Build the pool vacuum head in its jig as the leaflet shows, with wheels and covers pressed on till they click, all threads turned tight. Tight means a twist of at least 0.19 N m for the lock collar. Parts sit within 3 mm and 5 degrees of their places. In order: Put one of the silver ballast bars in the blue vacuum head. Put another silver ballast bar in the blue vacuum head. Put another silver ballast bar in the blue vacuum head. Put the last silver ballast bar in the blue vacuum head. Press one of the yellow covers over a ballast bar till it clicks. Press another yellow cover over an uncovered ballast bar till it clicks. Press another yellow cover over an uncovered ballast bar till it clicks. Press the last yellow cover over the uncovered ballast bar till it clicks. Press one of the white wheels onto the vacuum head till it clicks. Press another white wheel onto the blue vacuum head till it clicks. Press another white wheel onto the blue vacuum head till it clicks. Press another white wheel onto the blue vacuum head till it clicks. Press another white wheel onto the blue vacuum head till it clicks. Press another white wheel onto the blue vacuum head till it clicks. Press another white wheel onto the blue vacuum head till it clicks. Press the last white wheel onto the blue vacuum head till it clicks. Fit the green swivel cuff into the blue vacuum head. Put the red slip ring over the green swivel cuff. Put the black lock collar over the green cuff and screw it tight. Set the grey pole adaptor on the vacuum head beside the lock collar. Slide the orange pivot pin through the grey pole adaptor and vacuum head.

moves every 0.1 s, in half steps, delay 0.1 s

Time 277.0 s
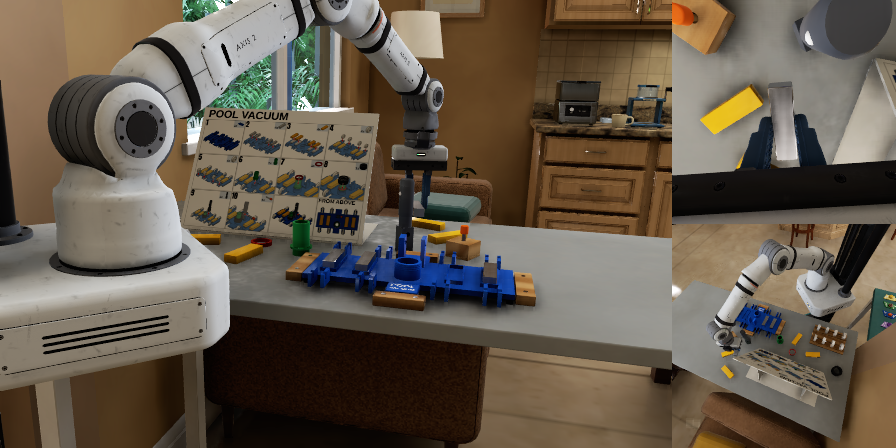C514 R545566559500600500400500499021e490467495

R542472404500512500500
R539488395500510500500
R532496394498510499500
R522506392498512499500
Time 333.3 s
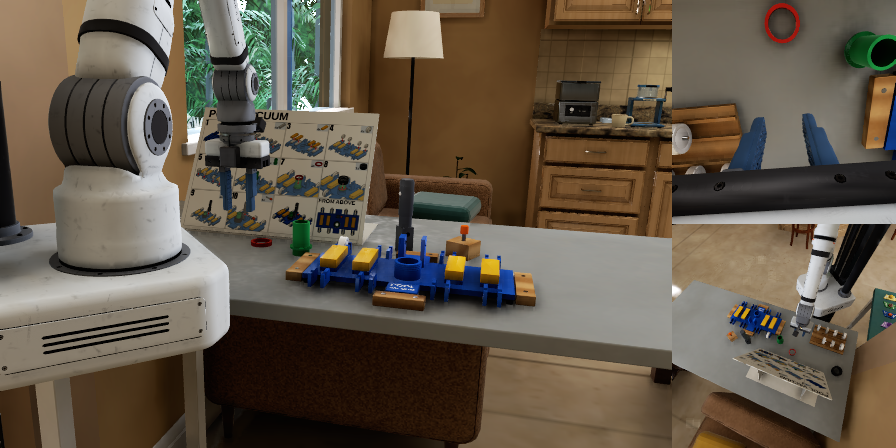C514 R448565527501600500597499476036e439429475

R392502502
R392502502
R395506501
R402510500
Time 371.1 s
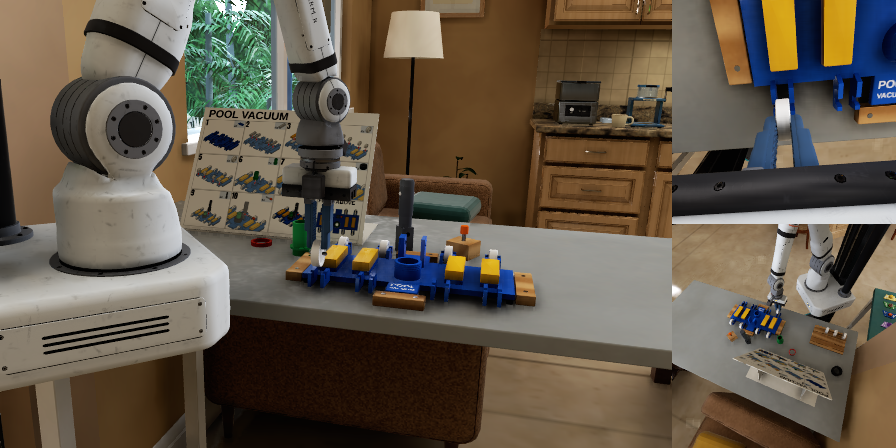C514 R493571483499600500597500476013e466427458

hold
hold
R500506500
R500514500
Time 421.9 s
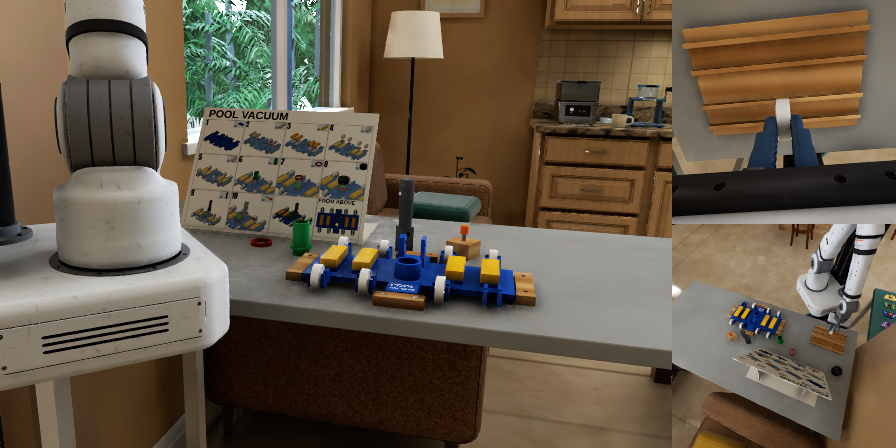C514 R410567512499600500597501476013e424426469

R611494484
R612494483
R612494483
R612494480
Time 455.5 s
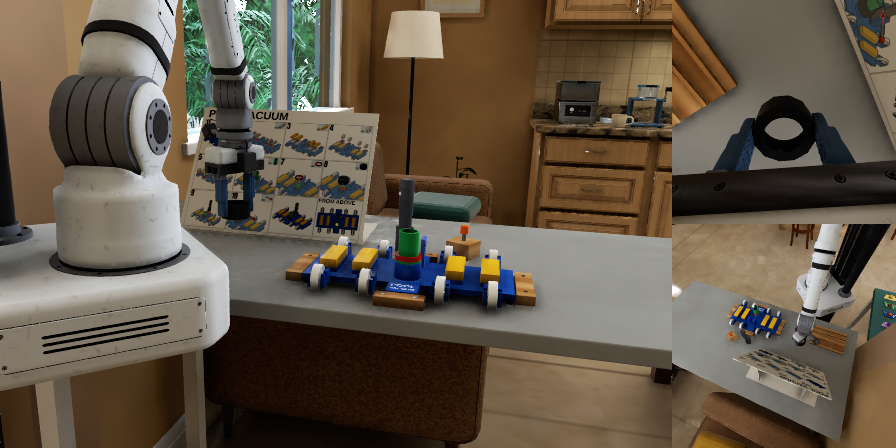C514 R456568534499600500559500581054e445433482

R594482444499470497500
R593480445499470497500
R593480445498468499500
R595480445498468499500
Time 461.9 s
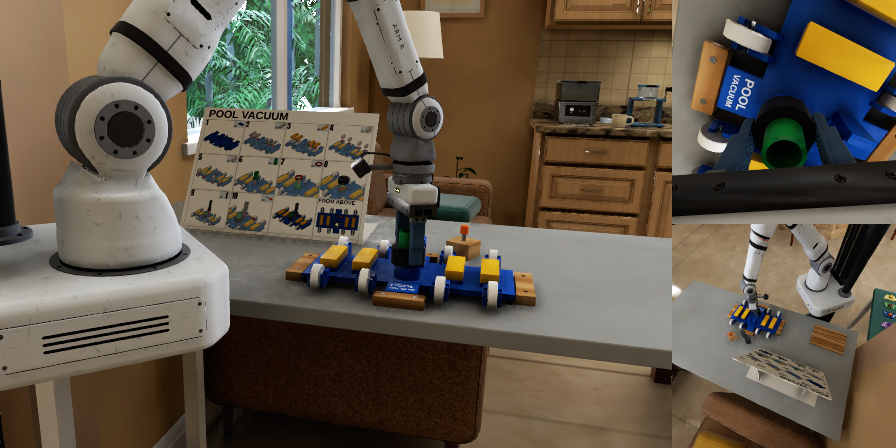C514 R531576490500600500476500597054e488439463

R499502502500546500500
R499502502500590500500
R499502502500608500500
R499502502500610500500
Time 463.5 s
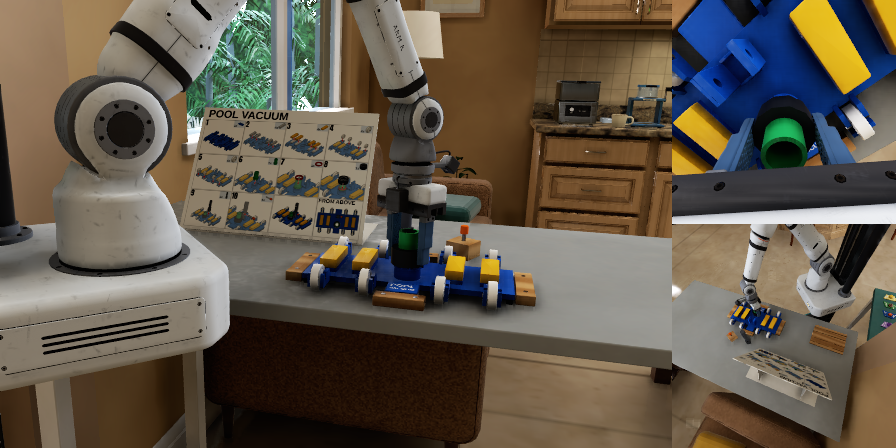C514 R531576490500600499550500414054e488440463

R501502503500610500500
R502502501500612500500
R502502501500612500500
R502502501500612500500
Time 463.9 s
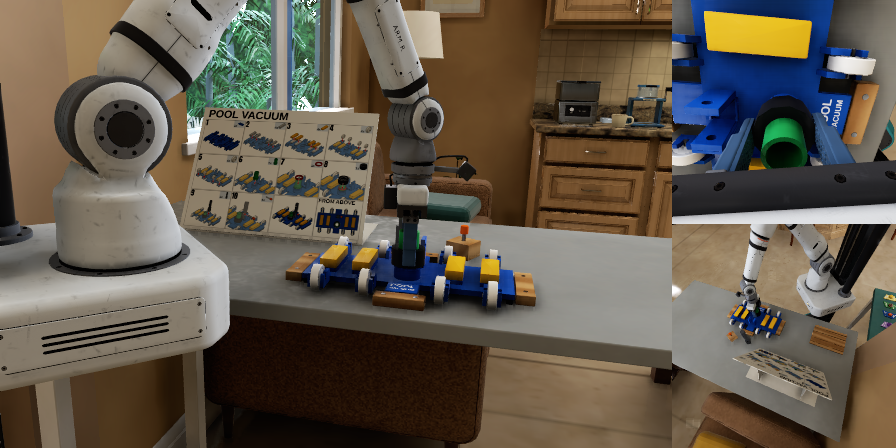C514 R531577490499600500482500402054e488440463

R502502501500612500500
R502502501500612500500
R502502501500612500500
R502502501500612500500
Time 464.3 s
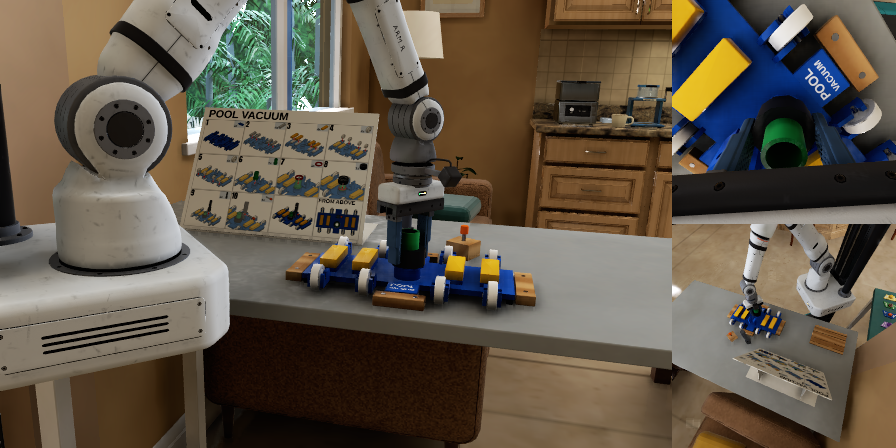C514 R531577490499600500416499445054e488440463

R500502500500612500500
R500502500500612500500
R500502500500610500500
R500502500500602500500
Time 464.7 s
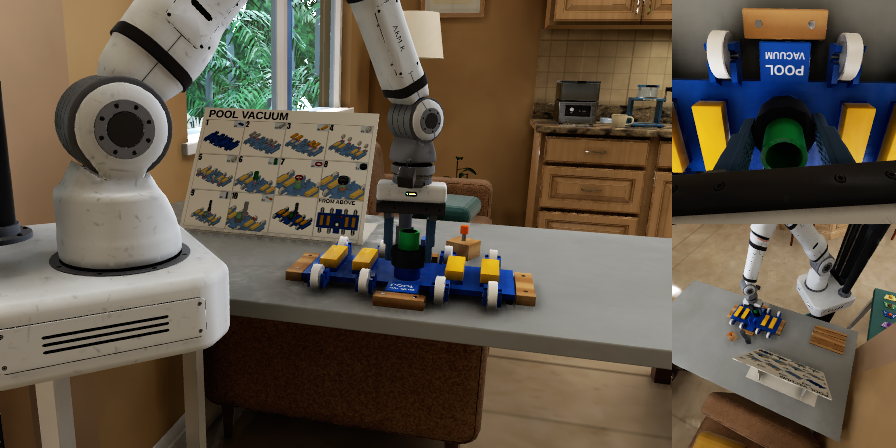C514 R531577490500600500403500524054e488440463

R500502500500566500500
hold
R500502500500504500500
hold
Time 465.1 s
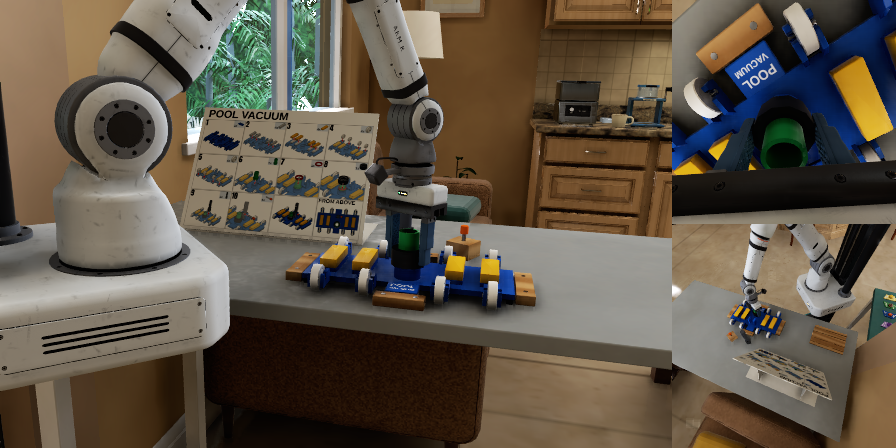C514 R531577490500600500426500567054e488440463

R500502500500500500510
hold
hold
hold
hold
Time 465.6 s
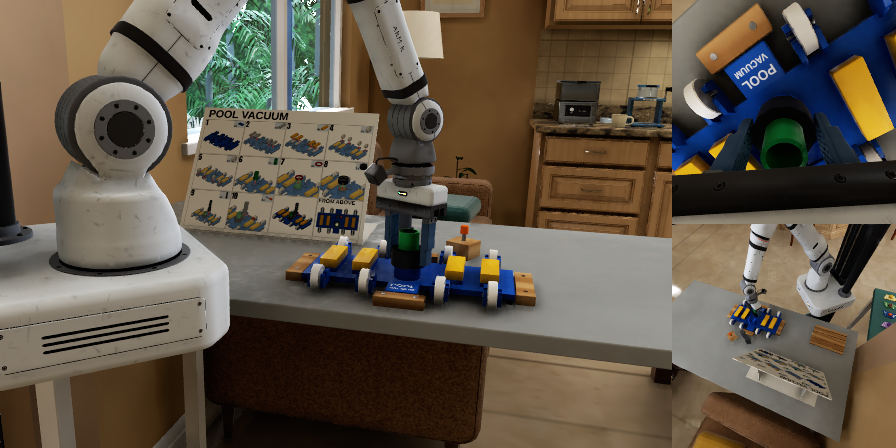C514 R531577490500600500426500567064e488440463

hold
R500500500500492500500
R500500500500454500500
R500500500500412500500
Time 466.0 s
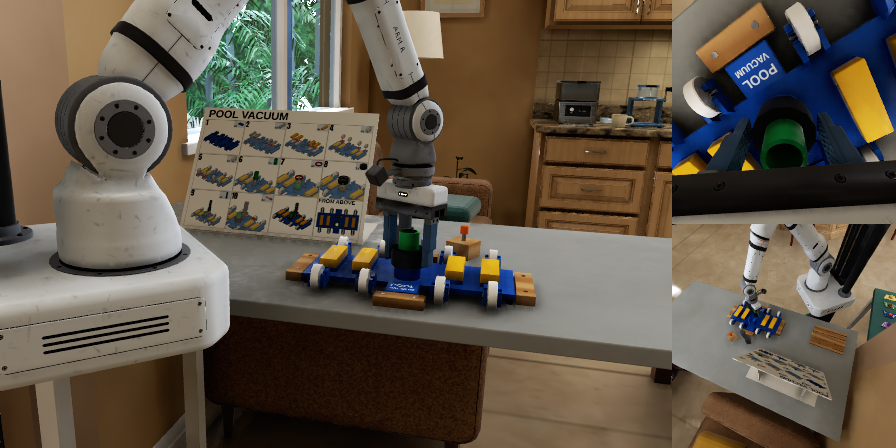C514 R531577490500600500418500557064e488440463

R500498500500392500500
R500498500500390500500
R500500500500390500500
R500500500500388500500
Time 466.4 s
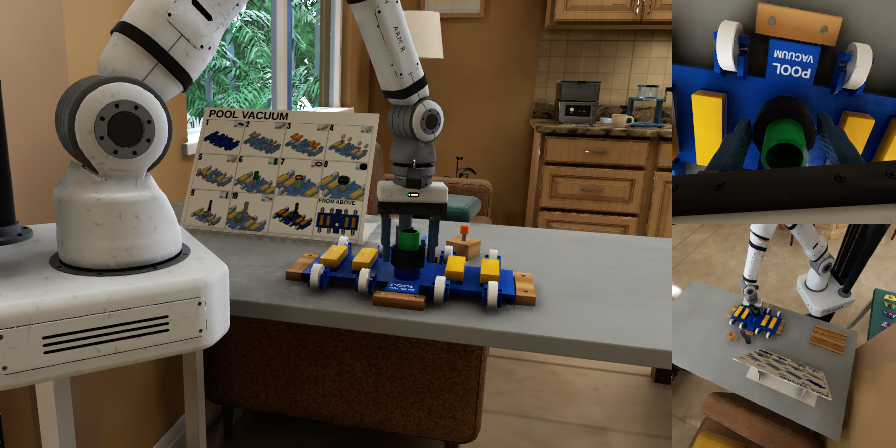C514 R531577490500600500400500490064e488440463

R500500500500388500500
R500500500500388500500
R500500500500388500500
R500500500500390500500
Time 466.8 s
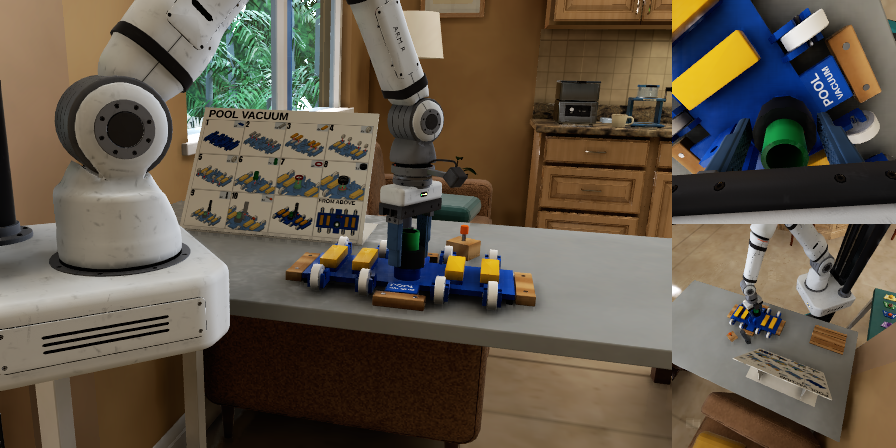C514 R531577490500600500448500414064e488440463

R500500500500390500500
R500500500500388500500
R500498500500388500500
R500498500500388500500
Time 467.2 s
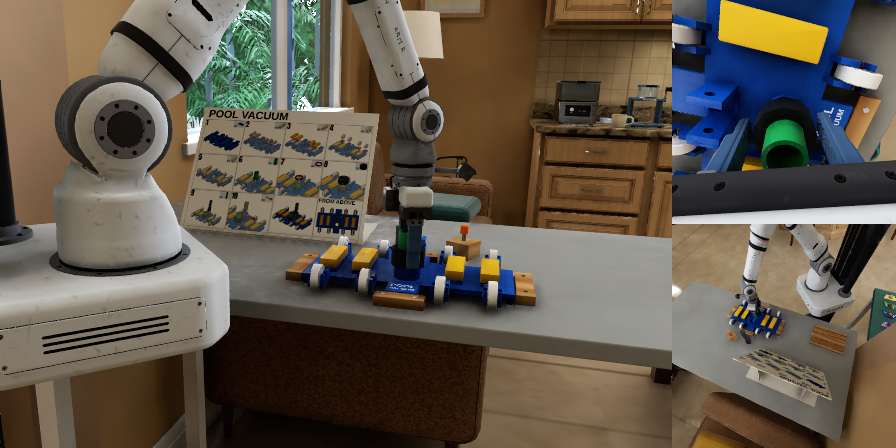C514 R531577490500600500527500404064e488440463

R498500499500388500500
R498500499500390500500
R500500500500390500500
R500500500500388500500
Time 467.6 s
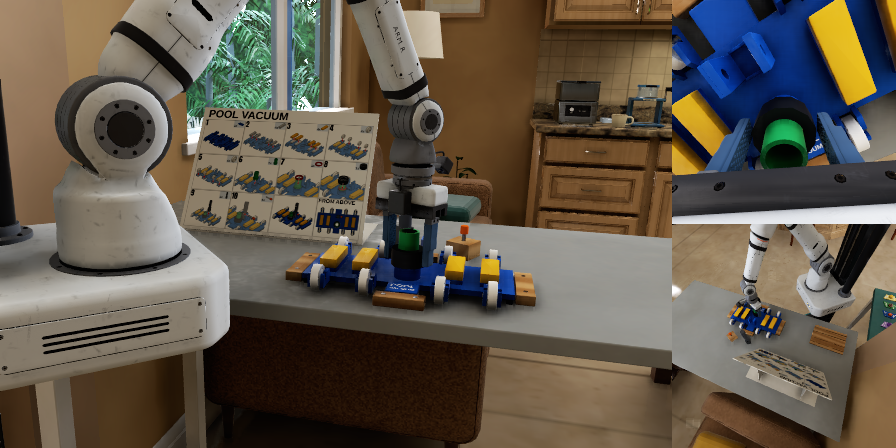C514 R531577490500600500589500454064e488440463

R500500500500388500500
R500500500500388500500
R500500500500390500500
R500500500500390500500
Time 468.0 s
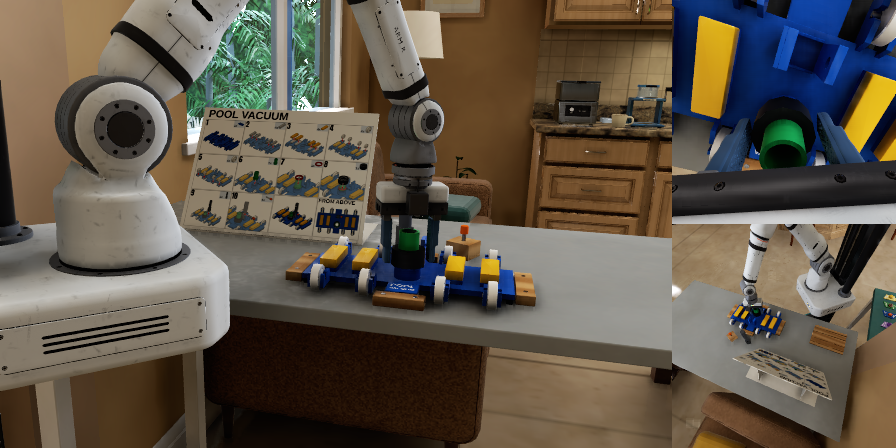C514 R531577490499600500594501534064e488440463

R500498500501388498500
R500498500501388498500
R500500500500388500500
R500500500500388500500
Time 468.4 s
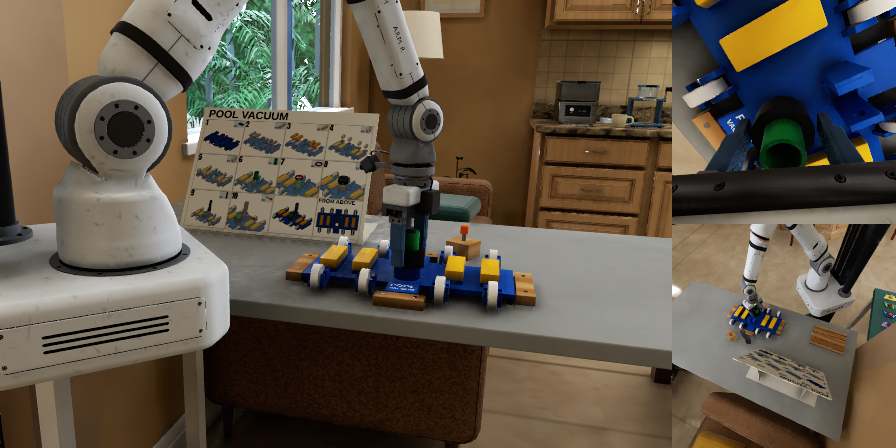C514 R531577490500600500548500588064e488440463

R500500500500390500500
R498498499500398500500
R500500500500434500500
R500500500500474500500
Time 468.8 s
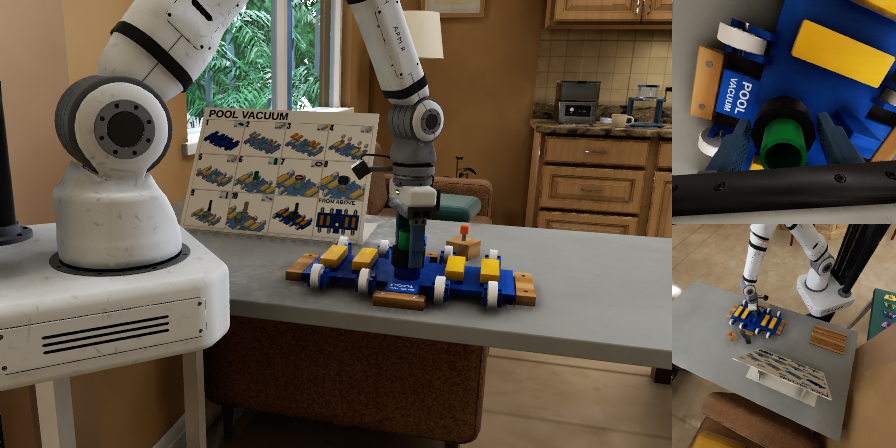C514 R531577490500600500472500596064e488440463

hold
R500500500500502500481
R500500500
hold
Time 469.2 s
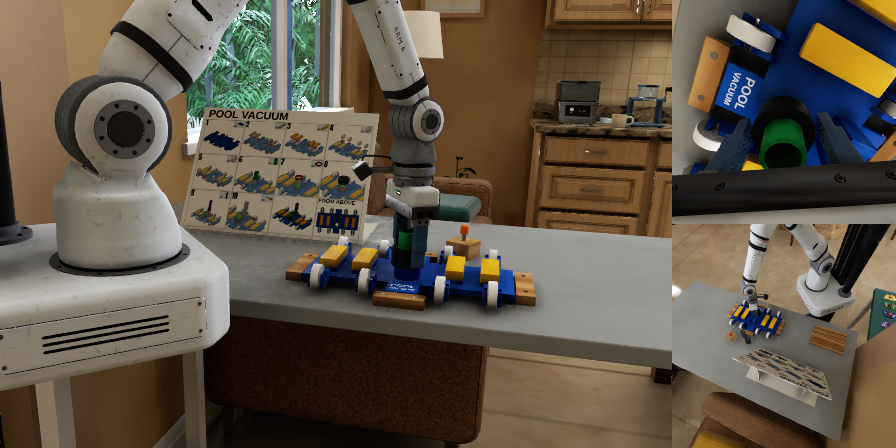C514 R531577490500600500470500595059e488440463

hold
hold
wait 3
R499500502500544500500
R499500502500590500500
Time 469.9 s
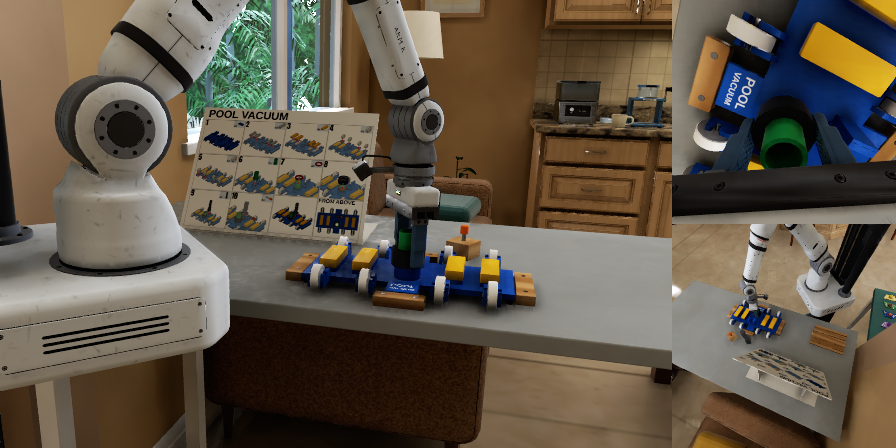C514 R531577490500600500473500596056e488440463

R499500502500610500500
R499500502500612500500
R499500502500614500500
R499500502500614500500
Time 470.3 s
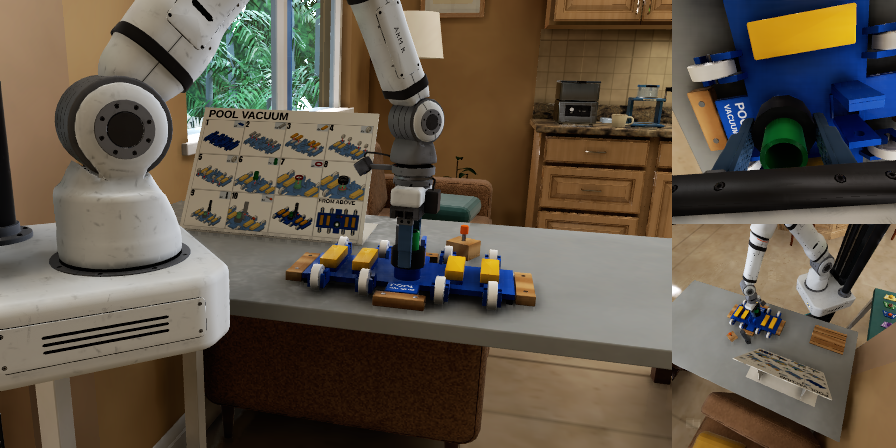C514 R531577490499600500550500587056e488440463

R499500502500612500500
R499500502500612500500
R501500503500614500500
R501500503500614500500
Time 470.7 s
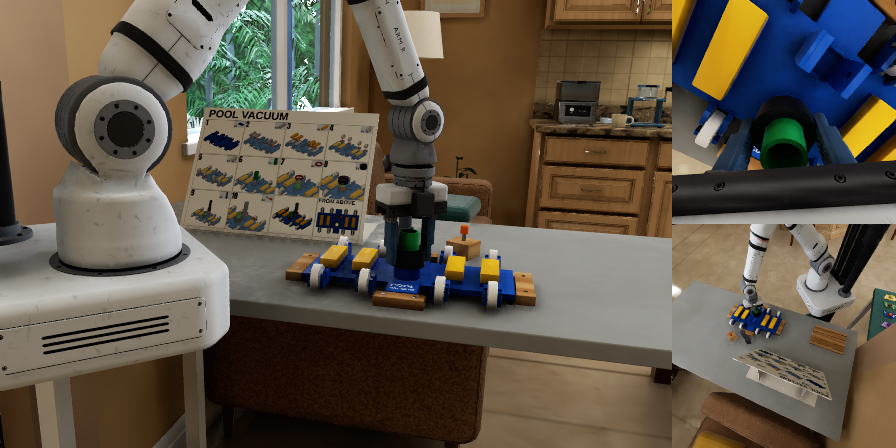C514 R531577490500600500597500522056e488440463

R501500503500612500500
R501500503500612500500
R501500503500612500500
R501500503500612500500
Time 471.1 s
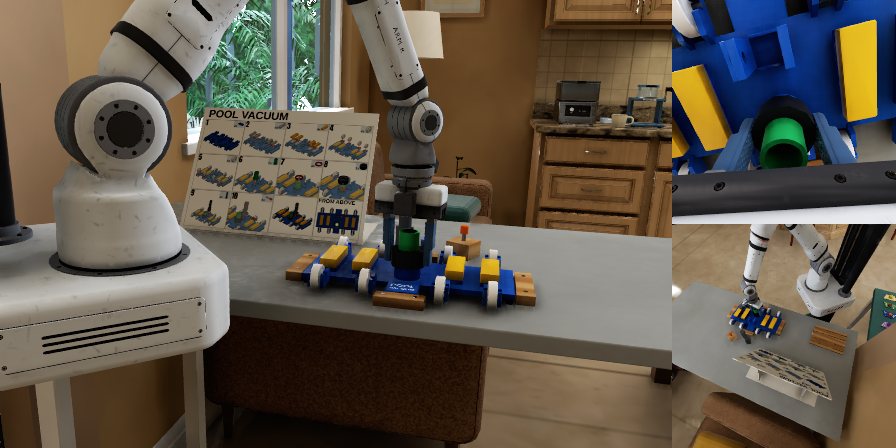C514 R531577490500600500588500453056e488440463

R501500503500614500500
R501500503500614500500
R502500501500612500500
R502500501500612500500
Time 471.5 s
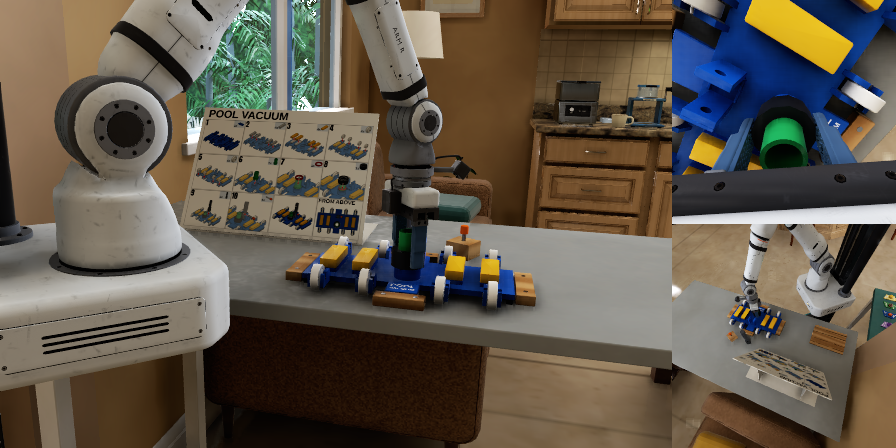C514 R531578490500600500515500401056e488440463

R502500501500614500500
R502500501500614500500
R502500501500612500500
R502500501500612500500
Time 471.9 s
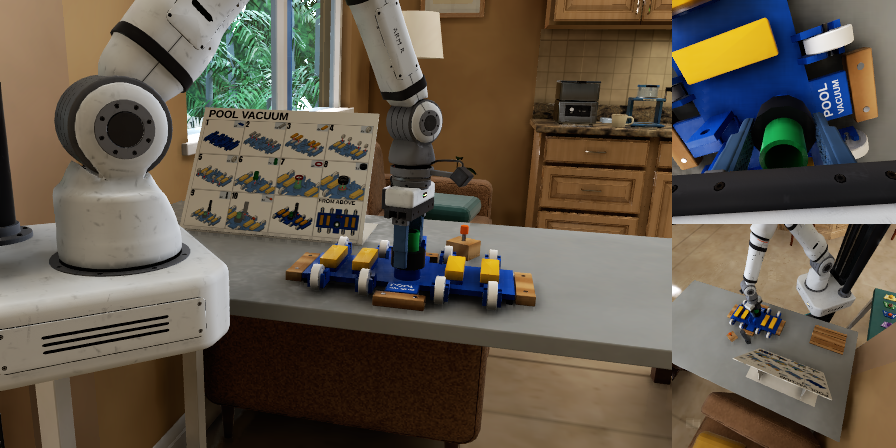C514 R531578490500600500437500422056e488440463

R502500501500612500500
R500500500500610500500
R500500500500610500500
R500500500500612500500
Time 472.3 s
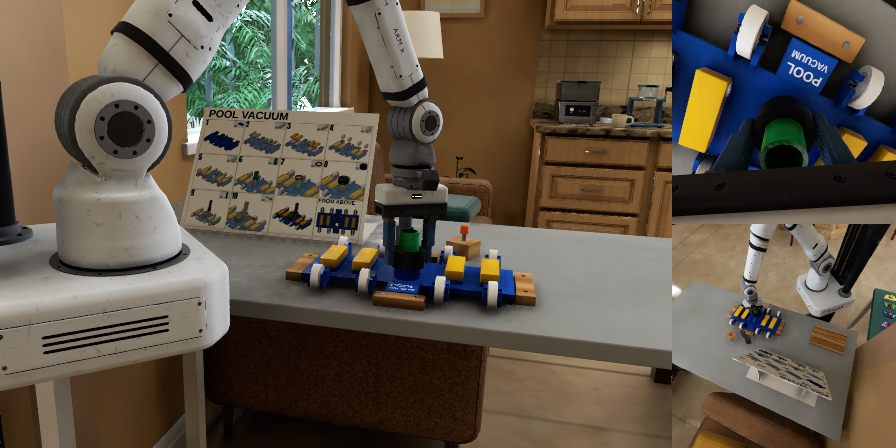C514 R531578490500600500400500492056e488440463

R500500500500612500500
R500500500500604500500
R500500500500566500500
R500500500500526500500
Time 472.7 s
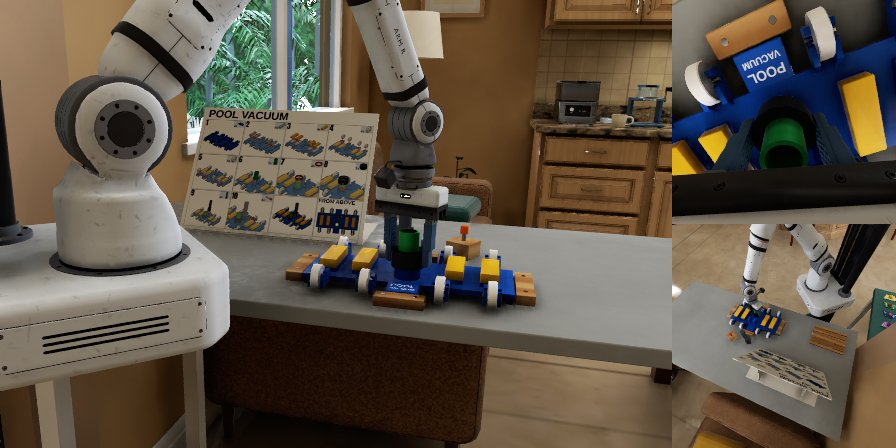C514 R531578490500600500419500558056e489441463

hold
hold
R500498500500498500510
R500498500500498500508
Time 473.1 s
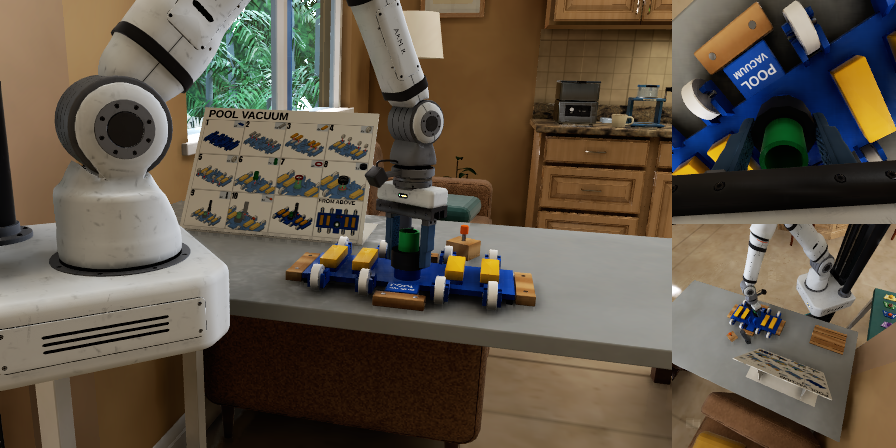C514 R531578490500600500426500567056e489441463

hold
hold
R500500500500494500500
R498500499500456500500
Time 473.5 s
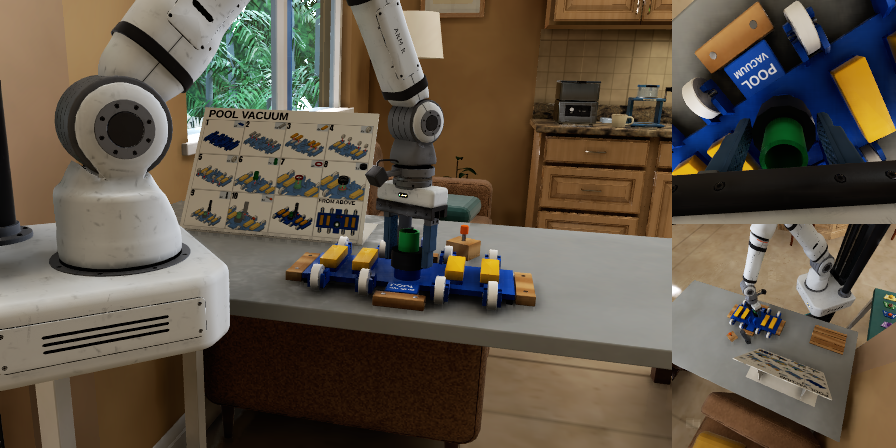C514 R531578490500600500425500566064e489440463

R498500499500412500500
R500500500500392500500
R500500500500388500500
R500500500500388500500
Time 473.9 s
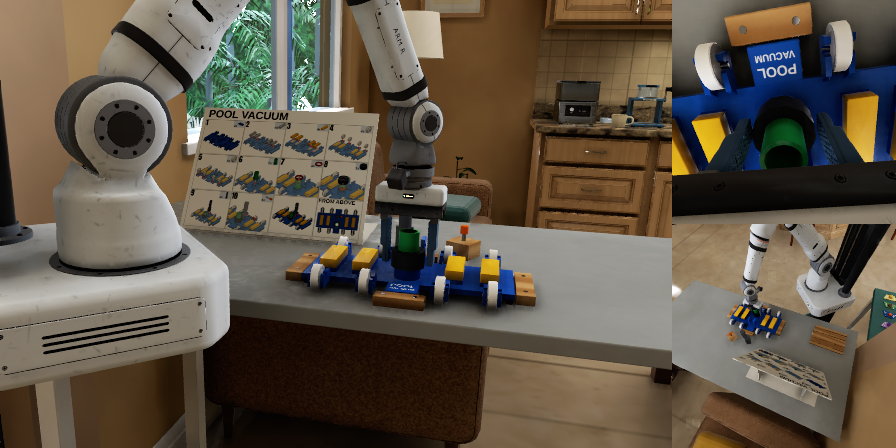C514 R531578490500600499401500510064e488440463

R500500500500388500500
R500500500500390500500
R500500500500390500500
R500498500500388500500
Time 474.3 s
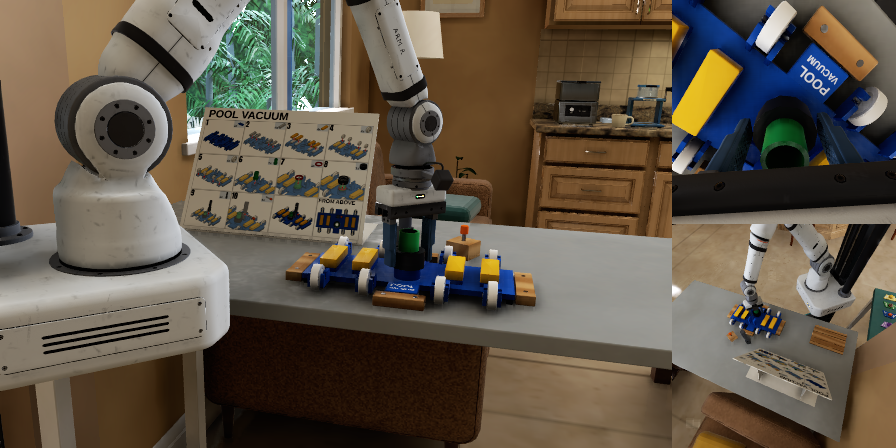C514 R531578490500600500419500442064e488440463

R500498500499388502500
R498500499499388502500
R500500500500388500500
R500500500500388500500
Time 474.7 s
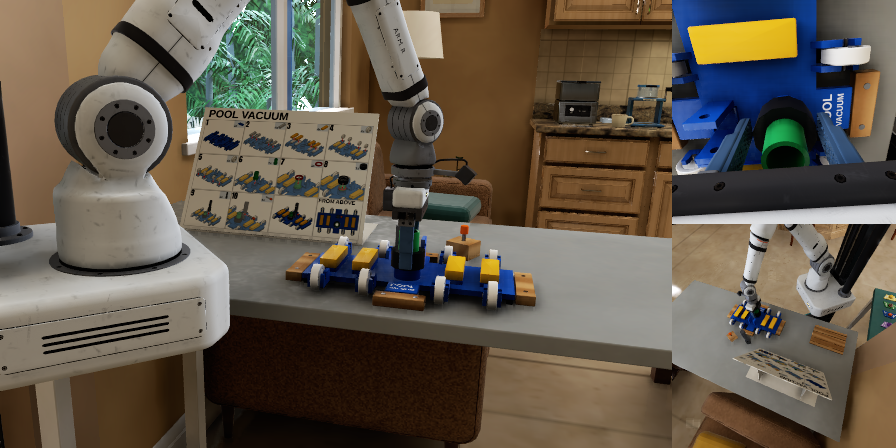C514 R531578490500600499487499401064e489440463

R500500500500388500500
R500500500500388500500
R500500500500390500500
R498498499500390500500
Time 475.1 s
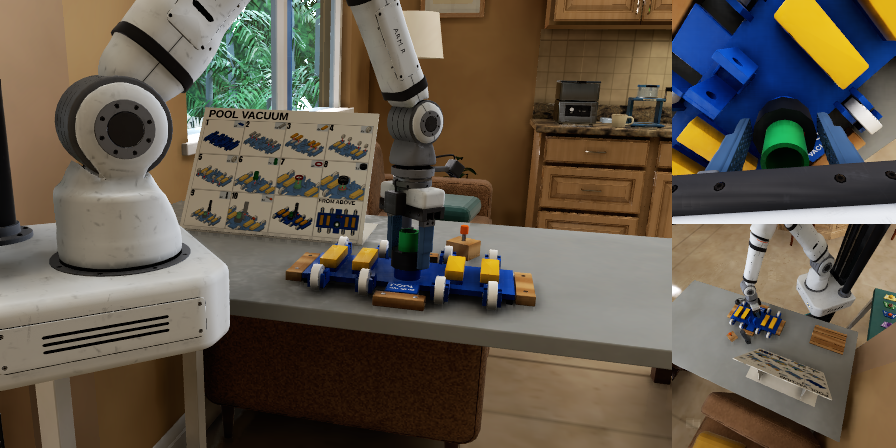C514 R531578490500600500572500430064e489440463

R500500500500388500500
R500500500500388500500
R500500500500388500500
R500498500500388500500
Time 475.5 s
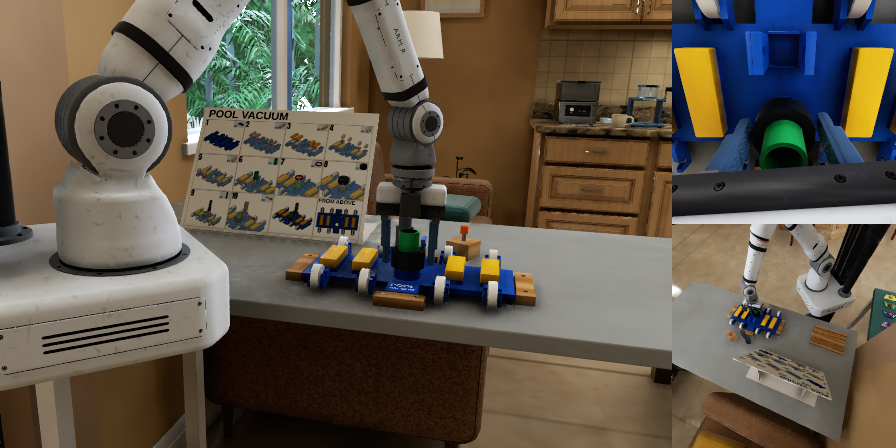C514 R531578490500600500600500505064e489440463

R500498500500388500500
R500500500500388500500
R500500500500388500500
R500500500500390500500
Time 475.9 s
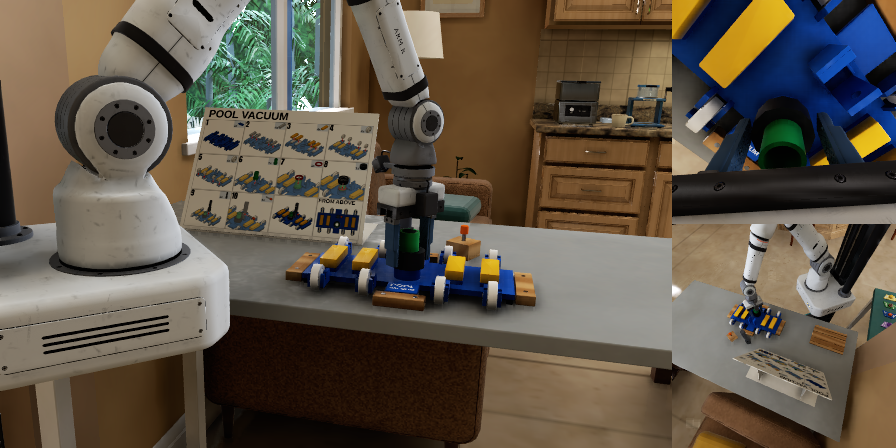C514 R531578490499600500564501577064e489441463

R500500500501390498500
R498500499501388498500
R498500499500396500500
R500500500500434500500
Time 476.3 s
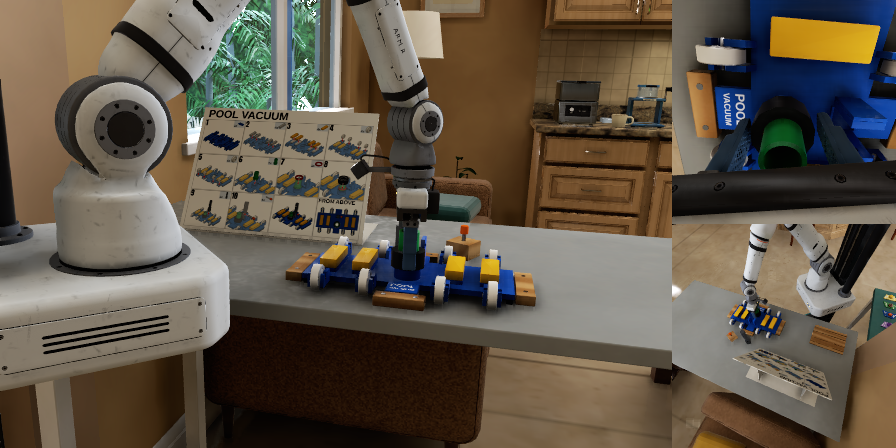C514 R531578490500600500498500600064e488440463

R500500500500476500500
R500498500500496500500
R500498500500500500481
hold
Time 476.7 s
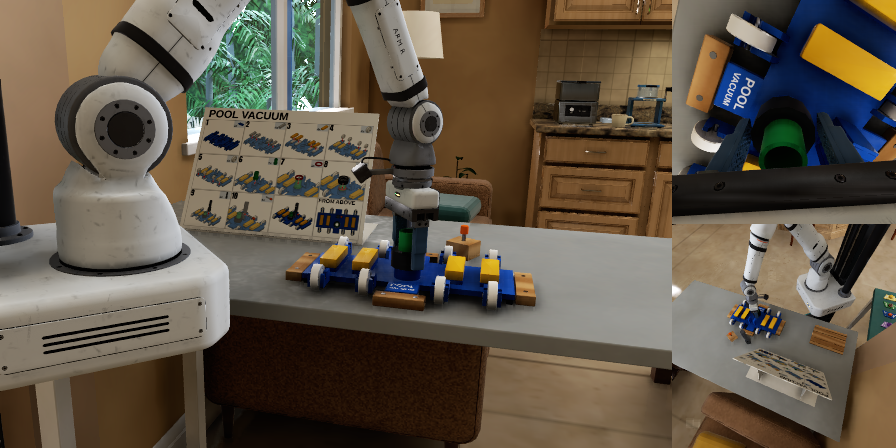C514 R531578490500600500468500595064e488440463

hold
hold
hold
hold
R499500502500546500500
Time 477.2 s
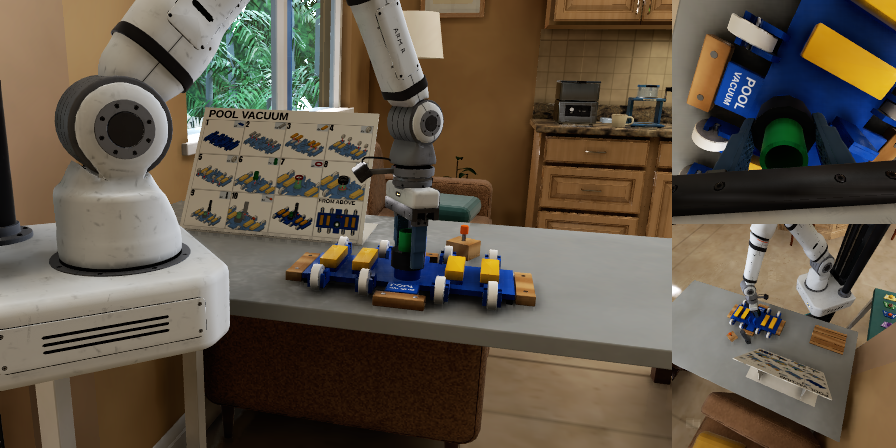C514 R531578490500600500469500595054e488440463

R499500502500592500500
R499500502500612500500
R499500502500612500500
R499500502500612500500
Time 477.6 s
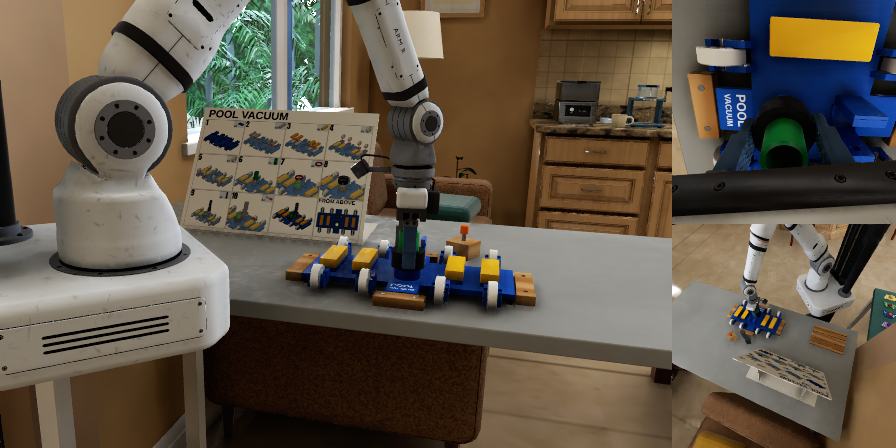C514 R531578490500600500520500598054e489440463

R499500502500614500500
R499500502500614500500
R499500502500614500500
R499500502500614500500
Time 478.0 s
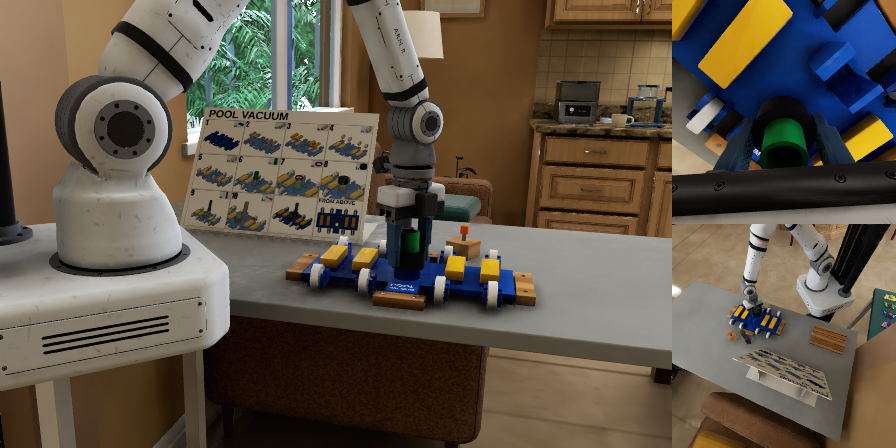C514 R531578490500600500586500552054e489440463

R501500503500612500500
R501500503500612500500
R501500503500614500500
R501500503500614500500
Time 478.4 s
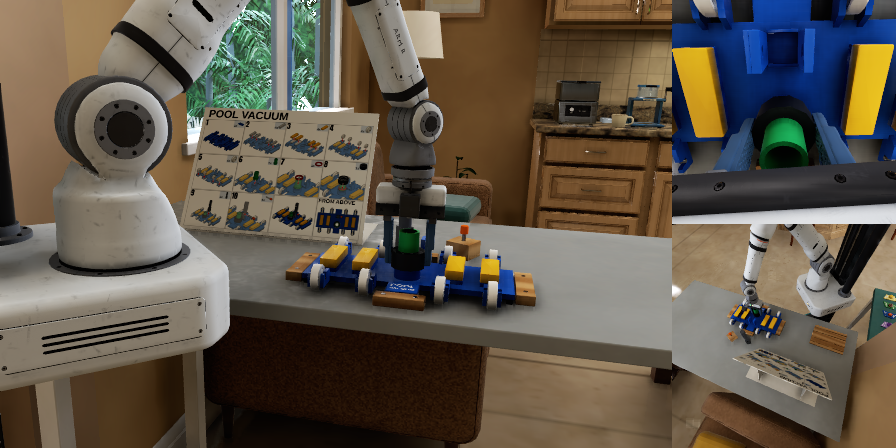C514 R531578490500600500593500463054e489441463

R501500503500614500500
R501500503500614500500
R501500503500614500500
R502500501500614500500
